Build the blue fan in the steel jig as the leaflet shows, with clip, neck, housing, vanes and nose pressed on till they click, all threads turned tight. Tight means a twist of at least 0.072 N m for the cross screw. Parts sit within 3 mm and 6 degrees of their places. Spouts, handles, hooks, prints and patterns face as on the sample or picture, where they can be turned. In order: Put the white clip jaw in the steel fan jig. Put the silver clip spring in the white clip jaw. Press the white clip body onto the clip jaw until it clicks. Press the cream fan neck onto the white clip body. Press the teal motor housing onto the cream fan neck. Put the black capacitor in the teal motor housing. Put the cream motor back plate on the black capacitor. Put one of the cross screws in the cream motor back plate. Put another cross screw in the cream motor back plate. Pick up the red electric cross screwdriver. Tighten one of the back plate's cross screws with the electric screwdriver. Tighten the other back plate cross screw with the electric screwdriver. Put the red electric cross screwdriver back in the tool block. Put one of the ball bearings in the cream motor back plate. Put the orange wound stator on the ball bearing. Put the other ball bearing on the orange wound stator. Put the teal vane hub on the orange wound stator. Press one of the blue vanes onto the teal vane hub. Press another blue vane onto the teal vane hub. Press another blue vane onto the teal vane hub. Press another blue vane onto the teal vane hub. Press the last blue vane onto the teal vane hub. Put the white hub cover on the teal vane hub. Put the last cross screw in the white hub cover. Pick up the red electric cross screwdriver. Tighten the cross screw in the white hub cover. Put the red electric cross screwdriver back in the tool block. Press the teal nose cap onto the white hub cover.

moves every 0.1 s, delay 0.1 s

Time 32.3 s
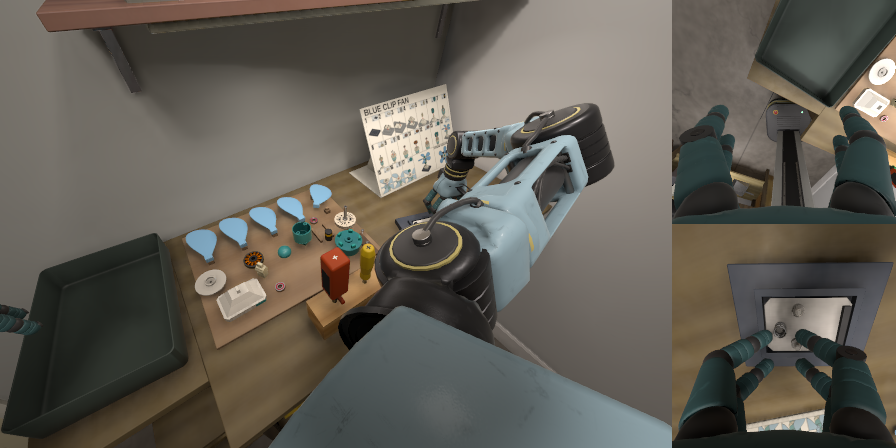C546 R577636396501600500404500471023t518481631i519520631m481521631r481480631e573547328 L391582273500600500547500588112t519566631i519434631m481434631r481566631e402537198 E438545

R448492473500484500500
R438494468500477501500
R432494465500473501500
R430494464500471501500
R429495464499470501500
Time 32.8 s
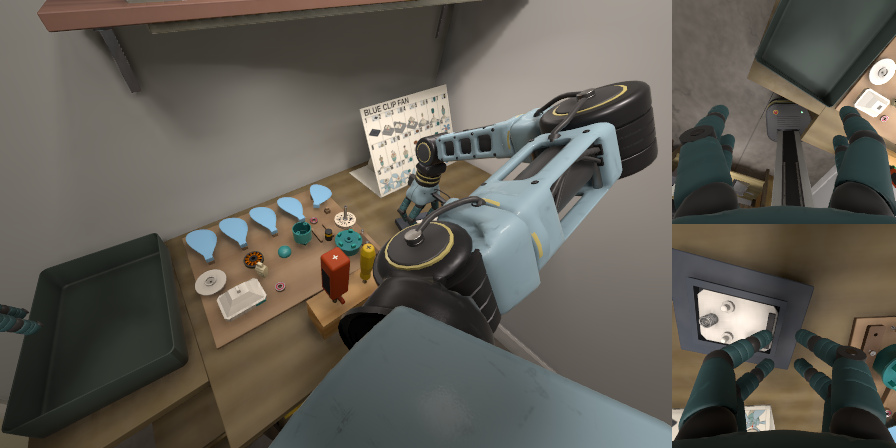C546 R553633385501600500416501445023t518481631i519520631m481519631r481481631e575539323 L391582273500600500547500588112t519566631i519434631m481434631r481566631e402537198 E438545

R429495464499470501500
R428495463499469501500
R428495463500469501500
R428495463500470501500
R429495464500470501500
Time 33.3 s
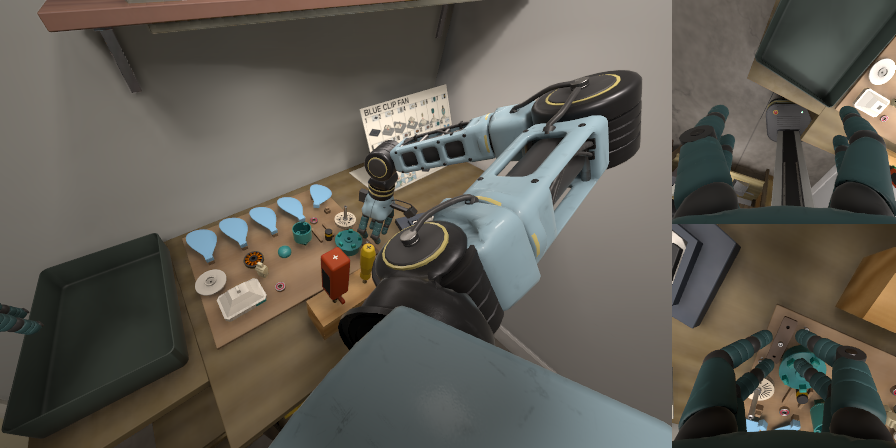C546 R519631368501600501453501412023t518481631i519520631m481519631r481481631e571537328 L392582273500600500547500588112t519566631i519434631m481434631r481566631e402537198 E438545

R430494464499470501500e479523528
R430494464499470501500
R429494464500470501500
R429495463500470500500
R429495463500470501500
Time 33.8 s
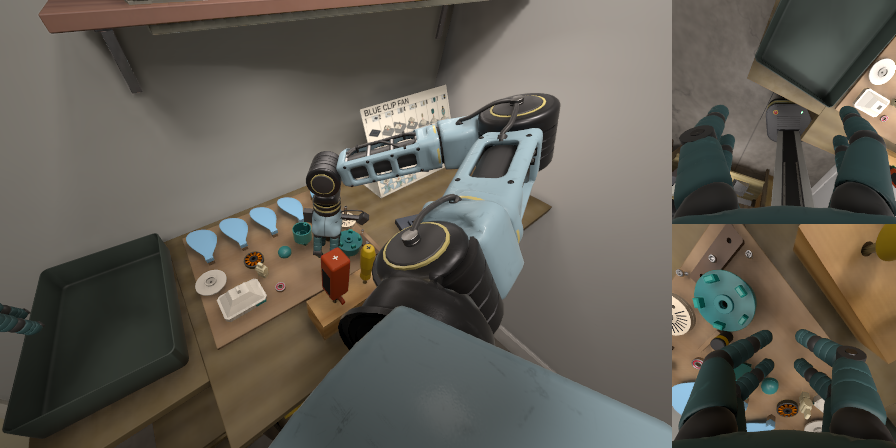C546 R491629355501600500492500400023t518481631i519520631m481519631r481481631e563546338 L392582273500600500547500588112t519566631i519434631m481434631r481566631e402537198 E438545

R429495464500470501500
R430494464500470501500
R430494464500471501500
R430494464500471501500
R434497465500475501500
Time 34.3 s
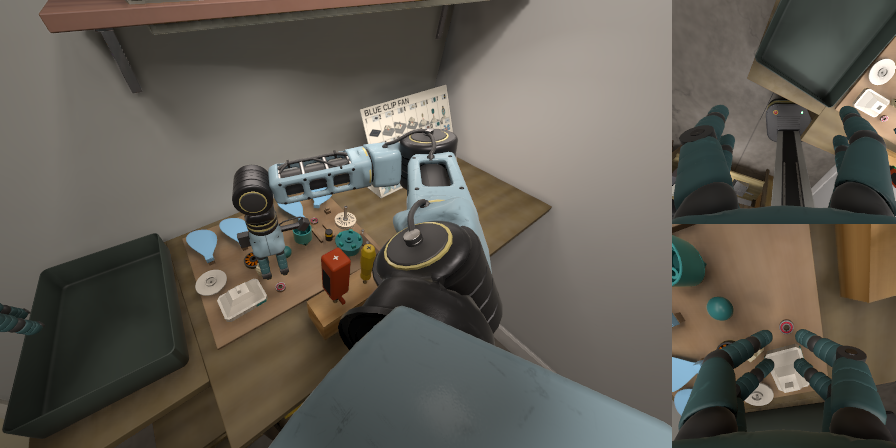C546 R460627340501600500536500407023t518481631i519520631m481519631r481481631e538563350 L392582273500600500547500588112t519566631i519434631m481434631r481566631e403537198 E438545

R441499468500479501500e435522497
R455503475500487501500e450514495
R470506483500492501500
R485506491
hold
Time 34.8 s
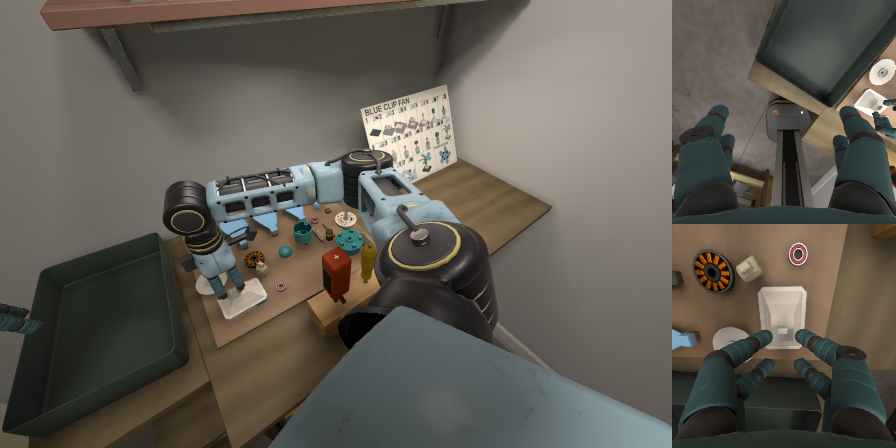C546 R439627329501600500558500419023t518481631i519520631m481519631r481481631e514572350 L392581273500600500547500588112t519566631i519434631m481434631r481566631e403536198 E438545

hold
hold
hold
hold
R501505499
R501511500
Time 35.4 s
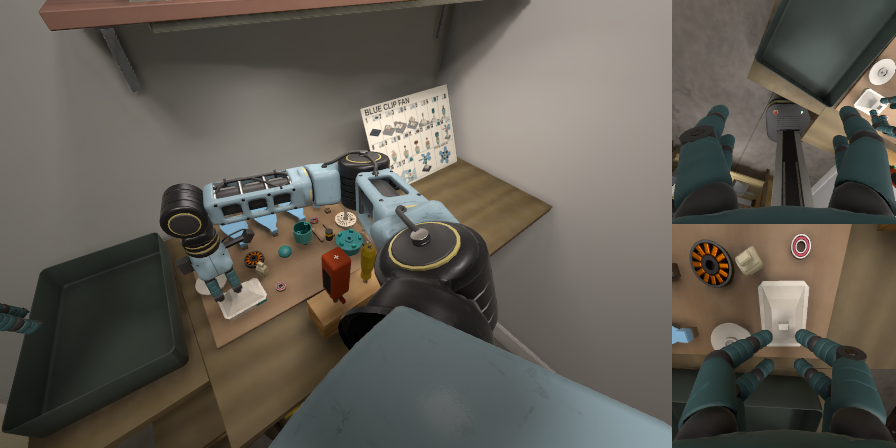C546 R438629329500600500558500419023t518481631i519520631m481519631r481481631e512573349 L392581273500600500547500588112t519566631i519434631m481434631r481566631e403536198 E438545

R501514500
R500513500
R500511499
R500509499
hold
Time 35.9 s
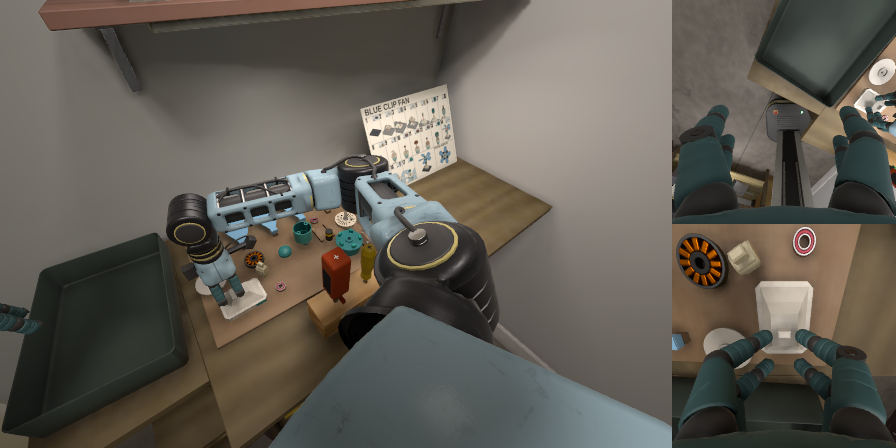C546 R438634329500600500558500419023t518481631i519520631m481519631r481481631e512575349 L392581273500600500547500588112t519566631i519434631m481434631r481566631e403536198 E438545

hold
hold
Rt500504500i500495500m500495500r500505500
hold
Rt500504500i500495500
Rt500504500i500495500m500495500r500505500
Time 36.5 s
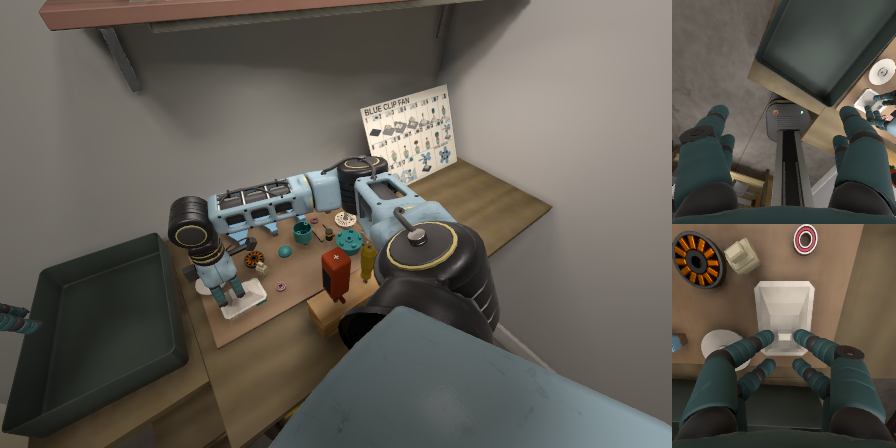C546 R438635329500600500558500419016t518484631i519516631m481516631r481484631e512575349 L392581273500600500547500588112t519566631i519434631m481434631r481566631e403536198 E438545

Rt500504500i500495500m500495500r500505500
Rt500504500i500495500r500505500
Rt500499500i500499499m500495500r500505500
Rm500495500r500505500
Rm500495500r500505500
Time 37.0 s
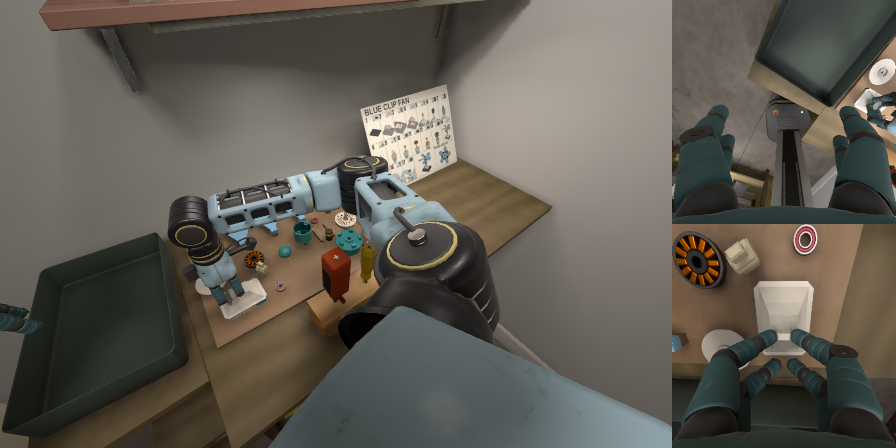C546 R438635329500600500558500419012t518486631i519514632m481510631r481490631e512575349 L392581273500600500547500588112t519566631i519434631m481434631r481566631e403536198 E438545

Rm500495500r500505500
Rt500514494i500479491m500482490r500518490
Rt500527486i500463476m500466474r500534474
Rt500534478i500455462m500459460r500541460
Rt500531480i500457464m500460462r500540462
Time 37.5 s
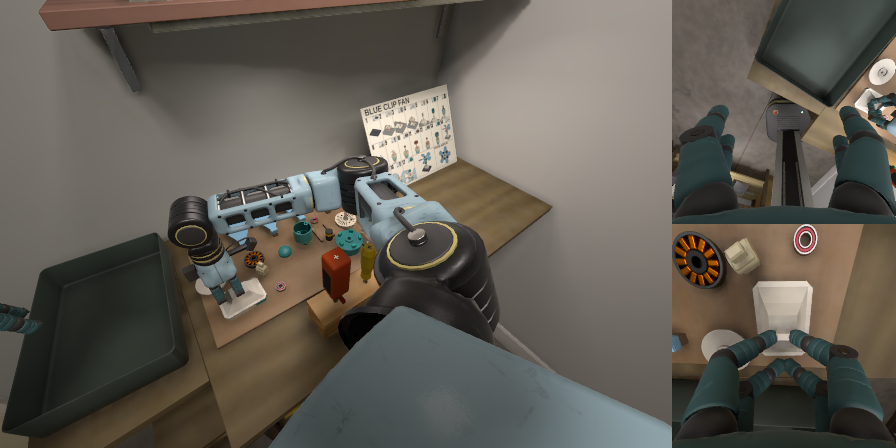C546 R438635329500600500558500419008t518487630i519511630m481505630r481495630e512575349 L392581273500600500547500588112t519566631i519434631m481434631r481566631e403536198 E438545

Ri500456463m500460462r500540462
Rt500531479i500456461m500460460r500541460
Ri500455460m500459459r500541459
hold
R501498499501501500500
R501490499
R503479500500503500500
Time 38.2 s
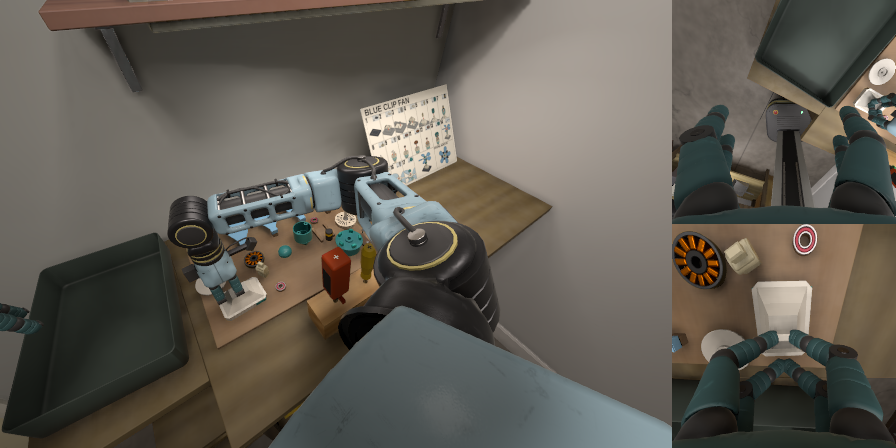C546 R438635329500600500558500419007t518488629i519511630m481504630r481496630e512575349 L392581273500600500547500588112t519566631i519434631m481434631r481566631e403536198 E438545

R508465503500509500500
R515457508500517500500
R523460514500523500500
R530469518500528500500
R535481522500530499500
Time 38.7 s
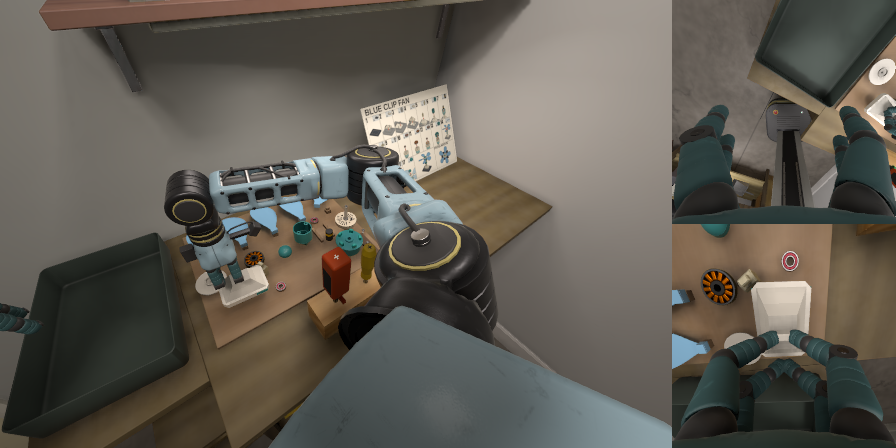C546 R442621332499600500544500410007t518489629i519511630m481504630r481496630e517570350 L392581273500600500547500588112t519566631i519434631m481434631r481566631e403536198 E438545

R538489524500531499500
R540495525499531499500
R540498525499531500500
R540499525500530500500
R540499525500530499500
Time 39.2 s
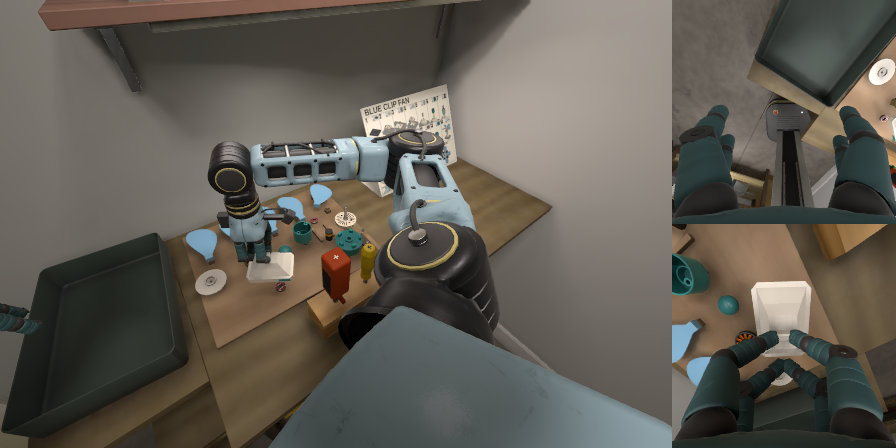C546 R458616342499600499499499400007t518489629i519511630m481504630r481496630e535563351 L392581273500600500547500588112t519566631i519434631m481434631r481566631e403536198 E438545

R540499524500530499500
R540499524500531499500
R541499523500531500500
R541499523500530500500
R541499522500530500500
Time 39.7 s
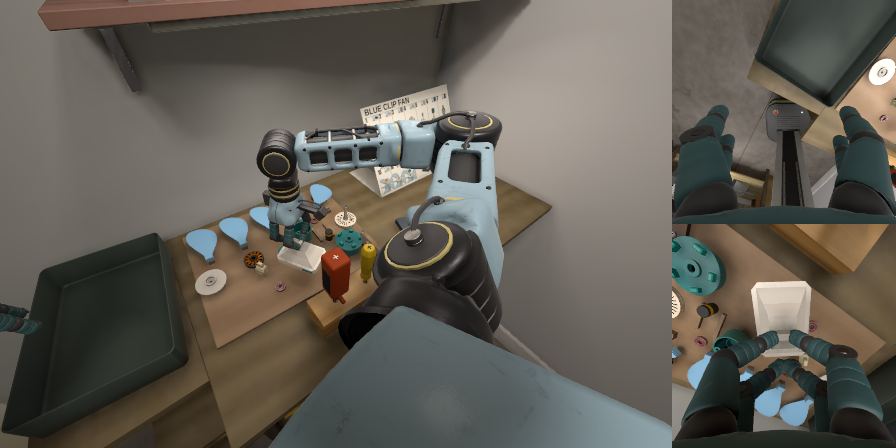C546 R475617353499600499455499411007t518489629i519511630m481504630r481496630e552554346 L392581273500600500547500588112t519566631i519434631m481434631r481566631e403536198 E438545

R541499522500530499500
R542499521500531499500e526485481
R542499521500531500500t501531480i500455459e522485481
R543499520500530500500e522487480
R543499520500530500500
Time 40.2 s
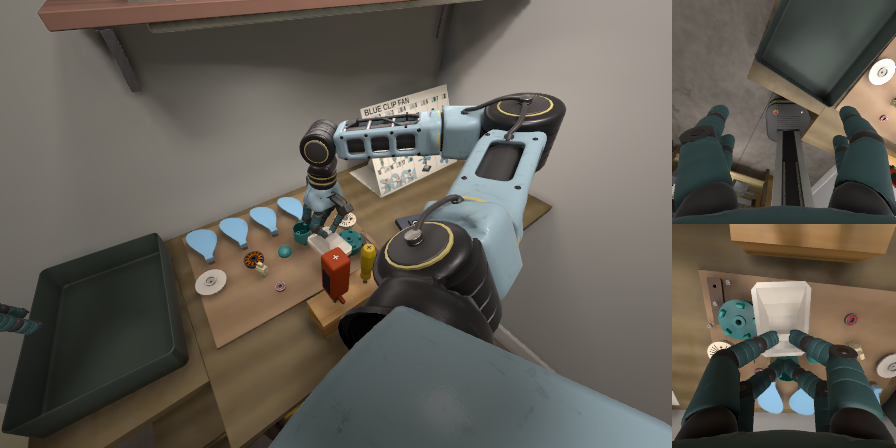C546 R493617363499600499419499441007t518489629i519511630m481504630r481496630e564545337 L392582273500600500547500588112t519566631i519434631m481434631r481566631e403537198 E438545

R543499519500530500500
R543499518500531500500
R544499517500531499500
R544499517500530499500
R544499516500530500500
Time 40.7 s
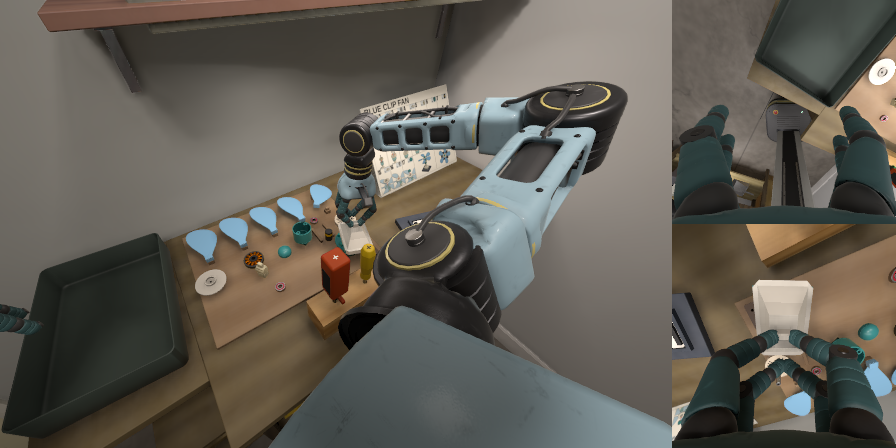C546 R512617372498600500401498483007t519489629i519511630m481504630r481496630e572539328 L392582273500600500547500588112t519566631i519434631m481434631r481566631e402537198 E438545

R544499515501530500500
R545499514501531500500
R545499514500531499500
R545499513500530500500
R546499512500530500500
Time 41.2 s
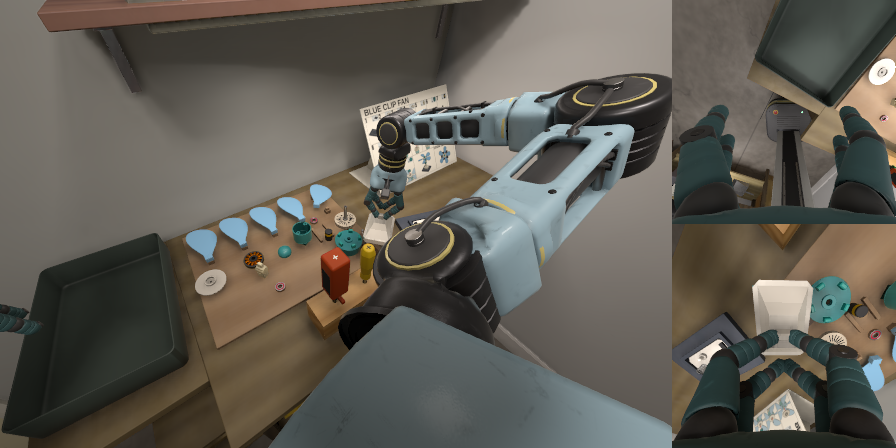C546 R533617380498600500406498533007t519489629i519511630m481504630r481496630e576535320 L391582273500600500547500588112t519566631i519434631m481434631r481566631e402537198 E438545

R546499511501530500500
R546499511501531500500
R546499511500530499500
R546499511500530499500
R545499511500530499500
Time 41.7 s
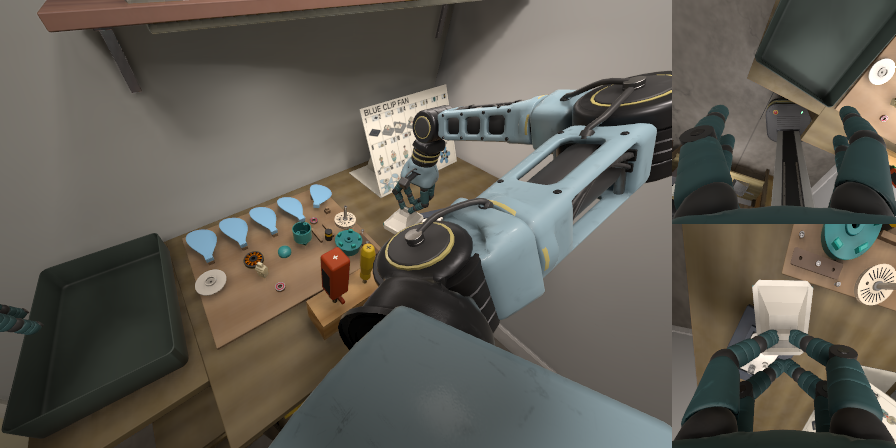C546 R553617385498600501430498572007t519489629i519511630m481504630r481496630e578534317 L391582273500600500547500588112t519566631i519434631m481434631r481566631e402537198 E438545

R545501511501530500500
R547505511501528500500
R546510511501525500500
R536515508500518500500t499530481i500455458
R524517505500511499500
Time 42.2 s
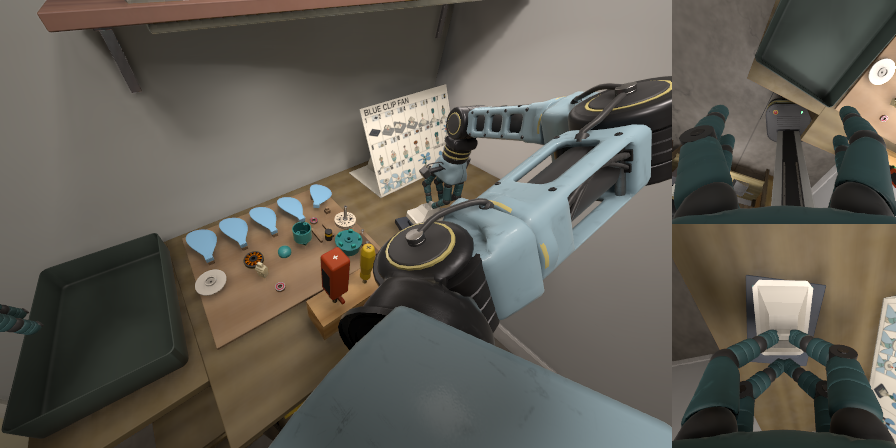C546 R571619390498600502463498593007t519489629i519511630m481504630r481496630e578536318 L391582273500600500547500588112t519566631i519434631m481434631r481566631e402537198 E438545

R511513502
hold
hold
R500499498501500500500
hold
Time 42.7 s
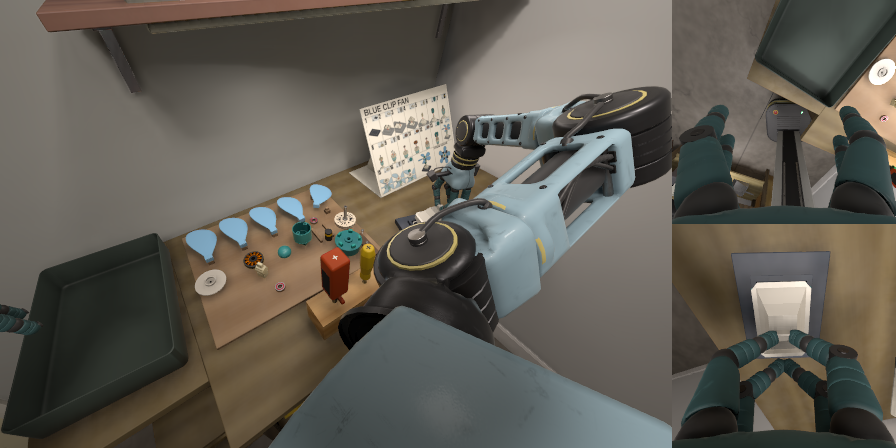C546 R577624392499600502472498596007t518488629i519511630m481504630r481496630e577539320 L391582273500600500547500588112t519566631i519434631m481434631r481566631e402537198 E438545

hold
hold
R500501499500500501500
R500503499501501502500
R501505498
